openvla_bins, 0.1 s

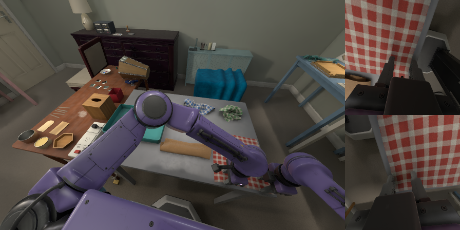R 392 297 495, 0 66 75, 18 -74 65, 37. L 244 277 514, 0 66 75, -18 74 -65, 36. Base. Camera 590, 0 -66 -75

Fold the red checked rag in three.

128 127 129 128 128 128 110 128 127 129 128 128 128 106 128 128 128
